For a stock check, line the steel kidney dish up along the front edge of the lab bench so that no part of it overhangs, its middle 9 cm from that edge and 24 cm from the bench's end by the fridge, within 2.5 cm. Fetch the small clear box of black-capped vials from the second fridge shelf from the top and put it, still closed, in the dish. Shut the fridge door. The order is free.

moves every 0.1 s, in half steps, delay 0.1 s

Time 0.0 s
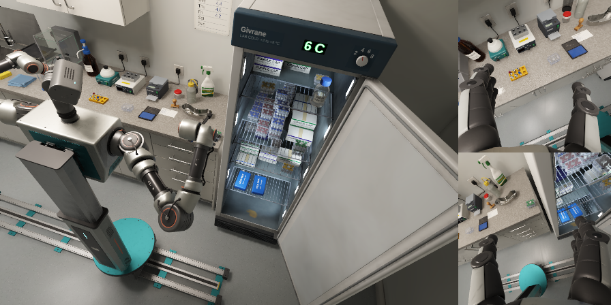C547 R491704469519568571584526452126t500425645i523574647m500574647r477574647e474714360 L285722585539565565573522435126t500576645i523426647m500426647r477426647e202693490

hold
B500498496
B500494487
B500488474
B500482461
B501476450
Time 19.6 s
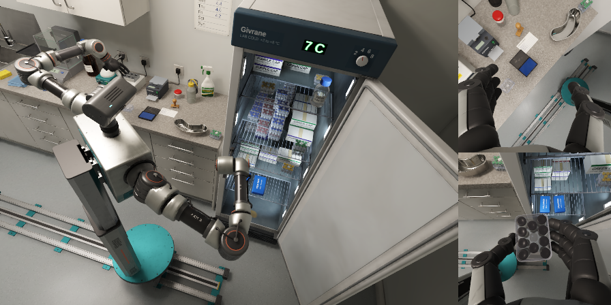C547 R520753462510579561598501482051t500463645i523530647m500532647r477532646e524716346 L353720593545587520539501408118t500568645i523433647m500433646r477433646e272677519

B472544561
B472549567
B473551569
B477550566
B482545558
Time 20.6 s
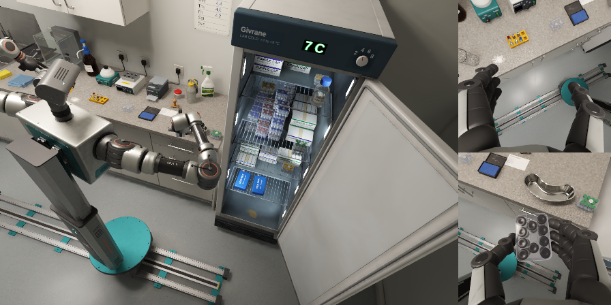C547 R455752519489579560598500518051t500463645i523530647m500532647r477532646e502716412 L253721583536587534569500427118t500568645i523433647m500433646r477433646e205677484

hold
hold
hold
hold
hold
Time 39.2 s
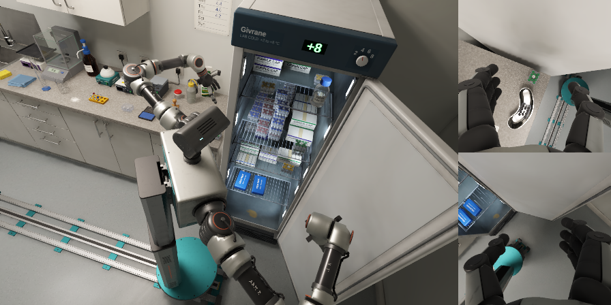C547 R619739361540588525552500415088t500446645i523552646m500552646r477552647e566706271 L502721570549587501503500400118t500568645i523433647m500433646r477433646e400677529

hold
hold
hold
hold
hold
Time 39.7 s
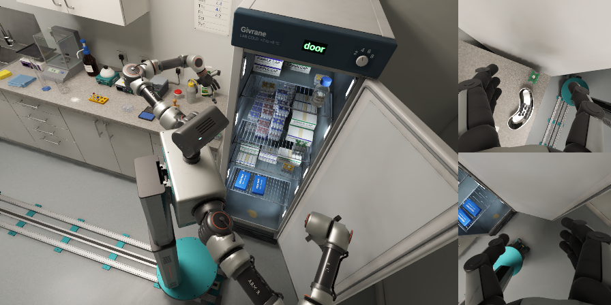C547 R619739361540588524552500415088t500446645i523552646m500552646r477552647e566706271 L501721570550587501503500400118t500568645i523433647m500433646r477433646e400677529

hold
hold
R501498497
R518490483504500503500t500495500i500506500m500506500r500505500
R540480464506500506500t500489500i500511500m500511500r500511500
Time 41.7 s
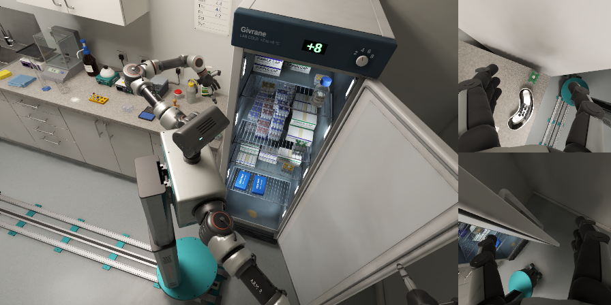C547 R678708301553562558547536419126t500424645i523574647m500574647r477574647e572706276 L501721570550587501503500400118t500568645i523433647m500433646r477433646e400677529

R578474443523514476500
R578488492523516483500
R576504543521516493500
R568514574518514499500
R561520585517514502500
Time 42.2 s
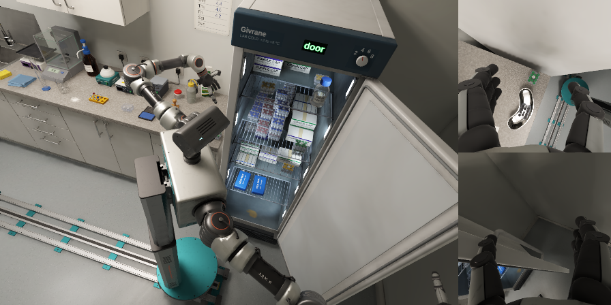C547 R699706302566542562542548422126t500424645i523574647m500574647r477574647e584707289 L501721570550587501503500400118t500568645i523433647m500433646r477433646e400677529

R554520586518512504500
R543518579515510503500
R514510563510506501500
R487504543e480516472
R481498520e483506473
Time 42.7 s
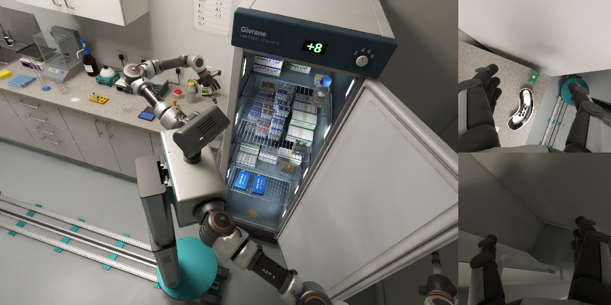C547 R706710321570537561535557425126t500424645i523574647m500574647r477574647e586713292 L502721570550587501503500400118t500568645i523433647m500433646r477433646e400677529

R489498506
hold
hold
hold
hold
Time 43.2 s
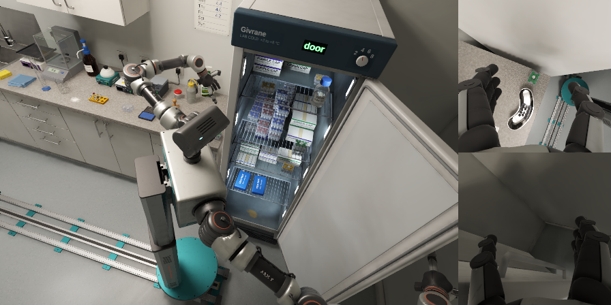C547 R705710322570537561535557426126t500424645i523574647m500574647r477574647e585713291 L502721570550587501503500400118t500568645i523433647m500433646r477433646e400677529

R479500495498498501500
R459502495496494502500
R446502493494488501500
R438502495490482503500
R428502501488478502500
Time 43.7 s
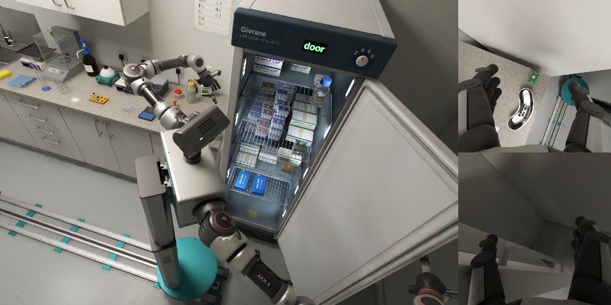C547 R694710320564541565540554426126t500425645i523574647m500574647r477574647e578714283 L502721570550587501503500400118t500568645i523433647m500433646r477433646e400677529

R423502506488478502500
R418502513486476503500
R414502513485476501500
R414502513484474500500
R415500515484474500500
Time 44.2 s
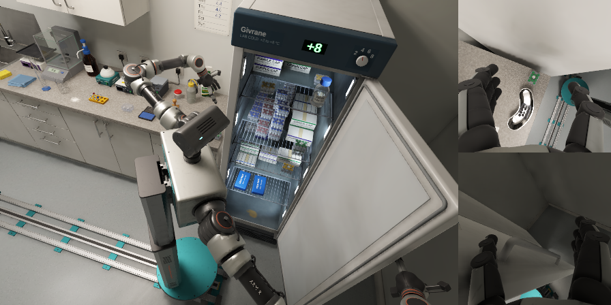C547 R671711323549551571555545429126t500425645i523574647m500574647r477574647e566711271 L501721570550587501503500400118t500568645i523433647m500433646r477433646e400677529

R418498520487476501500
R422498525487478501500
R428496526487478498500
R433496528487478498500
R439496527489480497500
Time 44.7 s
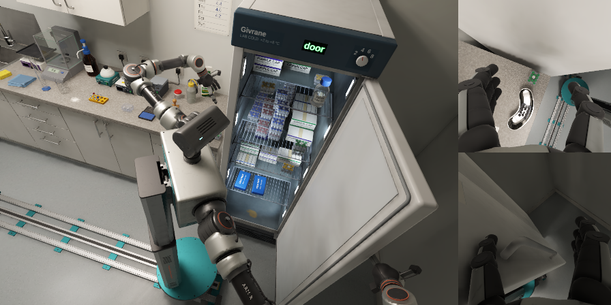C547 R650711329535560572569535437126t500425645i523574647m500574647r477574647e556705264 L501721570550587501503500400118t500568645i523433647m500433646r477433646e400677529

R449496523491482496500
R459494520492486498500
R468496517493488499500
R482498510
hold
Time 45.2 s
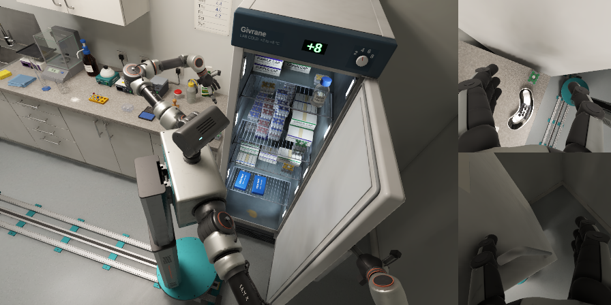C547 R640710334528565571577529443126t500424645i523574647m500574647r477574647e552703263 L501721570550587501503500400118t500568645i523433647m500433646r477433646e400677529

R500500500500498500500
hold
hold
hold
R504498503 B499500499
R510500506 B497502497
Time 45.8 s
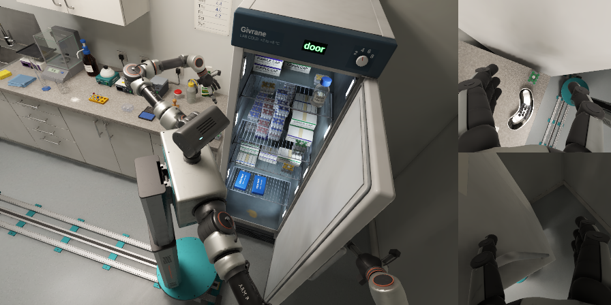C547 R640710334527565571578529444126t500424645i523574647m500574647r477574647e553703263 L501721570550587501503500400118t500568645i523433647m500433646r477433646e400677529

R516500507500498500500 B496504496
R520500512 B494504494
R525498516500498500500 B492505492
R529500516500496500500 B491507491
R535500517500496500500 B490507490
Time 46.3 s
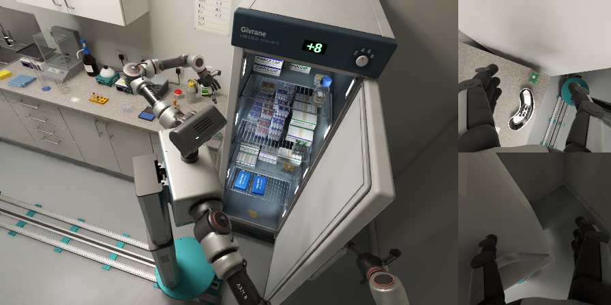C547 R640710334527564571577529444126t500424645i523574647m500574647r477574647e554708267 L502721570550587500500500400118t500568645i523433647m500433646r477433646e399677532

R538500523499496498500 B489507489
R540500523499496498500 B488508488
R543500524500496500500 B487508487
R543500524500494500500e548500538 B487508487
R541500525500494500500e546500538 B487509487
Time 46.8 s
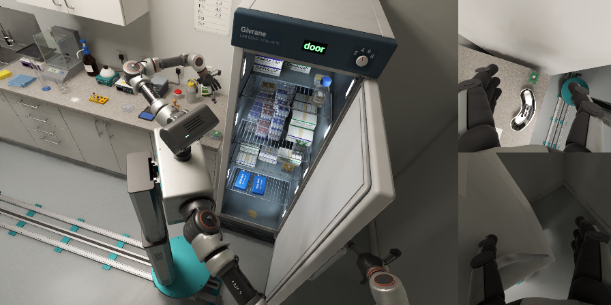C547 R640710335527564572578529444126t500424645i523574647m500574647r477574647e553711275 L502721571550587498496500400118t500568645i523433647m500433646r477433646e397677537

R541500525500496500500e541500537 B487508487
R541500525499496498500e538498536 B487507488
R538500520499496498500 B488507489
R534500520 B489506490
R530500518500498500500 B491505491
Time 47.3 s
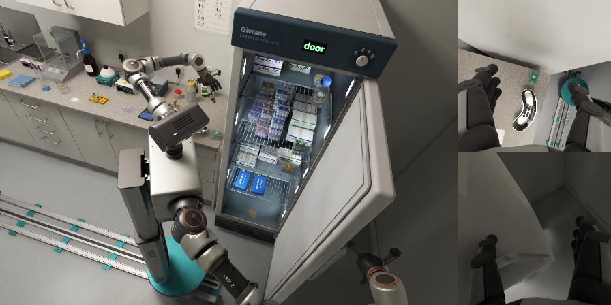C547 R640710335528564571578529444126t500424645i523574647m500574647r477574647e551711283 L501721571550587496491500400118t500568645i523433647m500433646r477433646e395677542

R527500515500496500500 B493505492
R521502513 B494504494
R516500509 B495502496
R509500504 B497501497
hold
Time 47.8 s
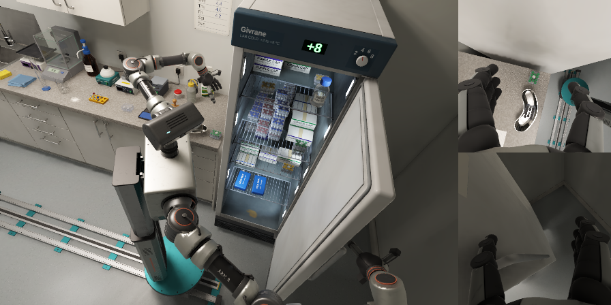C547 R640710335528564571578529444126t500424645i523574647m500574647r477574647e550709287 L501721571549587494489500401118t500568645i523433647m500433646r477433646e395677544

hold
hold
hold
hold
hold
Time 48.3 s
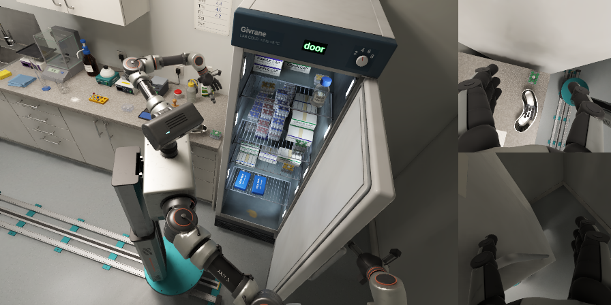C547 R641710335528564571577529444126t500424645i523574647m500574647r477574647e550710287 L502721571549587494489500401118t500568645i523433647m500433646r477433646e395677544

R479496512496494497500
R461492524493486495500
R447488532489482492500
R439484538486480492500
R428480548486476492500t500495498
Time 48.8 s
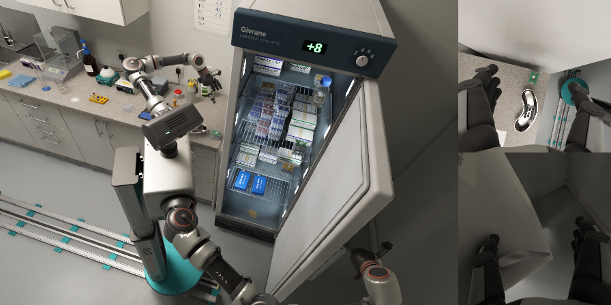C547 R632708340524568570584522450126t500429647i523574647m500574647r477574647e547710283 L502721571549587494489500401118t500568645i523433647m500433646r477433646e395677545

R425476555487476489500t500495498
R424474560489474488500t500494498
R425476562491474487500t500494498
R426478564493474488500t500494498
R427478567494474489500t500495498
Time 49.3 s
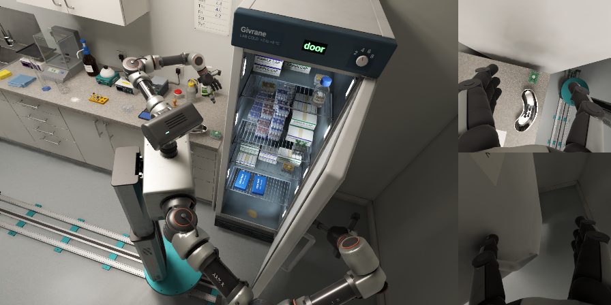C547 R609702357516573566596505471126t500423645i523574647m500574647r477574647e544708281 L502721571549587494489500401118t500568645i523433647m500433646r477433646e395677544

R429480571496472489500t500497498
R430482573499474489500
R433484573501474490500t500500499
R435486577504474491500t500500499
R438490578508474493500e524502528
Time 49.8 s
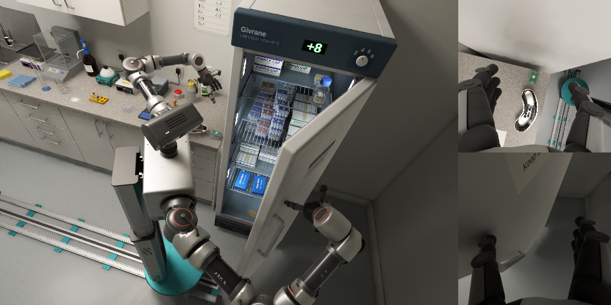C547 R592697375509573567600495493126t500423644i523574647m500574647r477574647e549709286 L501721571549587494489500401118t500568645i523433647m500433646r477433646e395677545

R440494581509474495500e526506531
R443496584509474495500t500500501e529512536
R444498585511476496500
R447502586513476499500
R450506587514476501500
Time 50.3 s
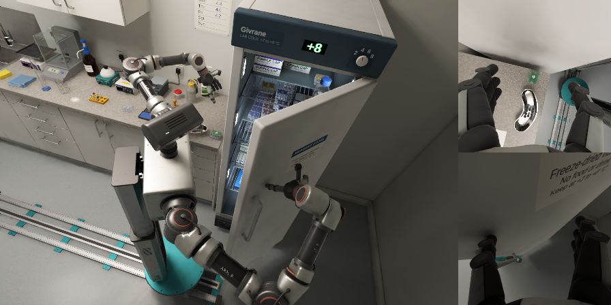C547 R574696400494566574598489518126t500423645i523574647m500574647r477574647e557712297 L501721571549587494489500401118t500568645i523433647m500433646r477433646e395677545

R455510589513476502500t500501500
R459516591514476504500
R463522591513474507500
R465530590509474509500
R465538594505478509500
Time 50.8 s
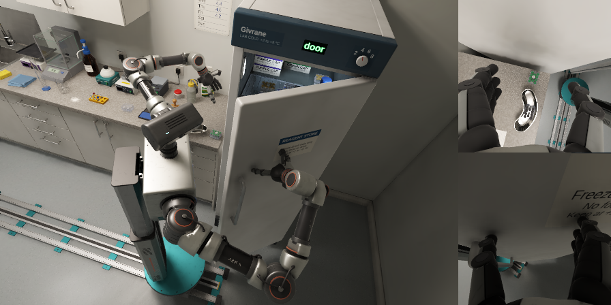C547 R562701423473557578592490539126t500425645i523580644m500574647r477574647e566720316 L502720570549587495489500401118t500568645i523433647m500433646r477433646e395677545

R471542596498484508500i500493503e520520578
R476538586492488507500i500492503e518504570
R480534572491492505500
R487530560492498502500i500499501
R491526550492500502500i500501500
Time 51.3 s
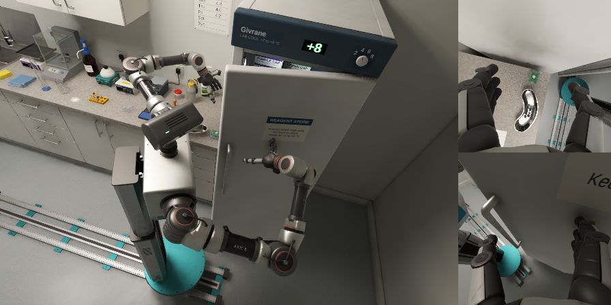C547 R556710444463558572588497548126t500425645i523572647m500574647r477574647e570723335 L501721571549587494489500401118t500568645i523433647m500433646r477433646e395677545

R496524546492500502500i500502500
R496522543491502500500
R496518539491502500500
R498516533494502501500
R498514526496502500500
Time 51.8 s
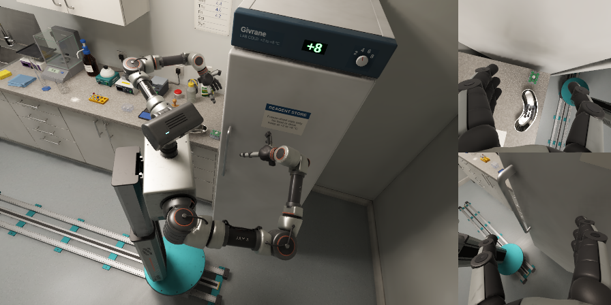C547 R555716456462563567588502547126t500425645i523574647m500574647r477574647e571721346 L501721571549587494489500401118t500568645i523433647m500433646r477433646e395677545

R499514523496502500500
R501512522496502500500
R501510522496502500500
R500510521496502500500
R499510519
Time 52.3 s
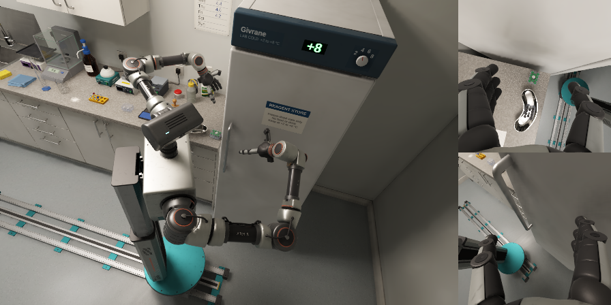C547 R555720463463566565589505546126t500425645i523574647m500574647r477574647e571720352 L502721571549587494489500401118t500568645i523433647m500433646r477433646e395677545

R501508518497500499500
R501506515496500500500
R500504509497502499500
hold
hold
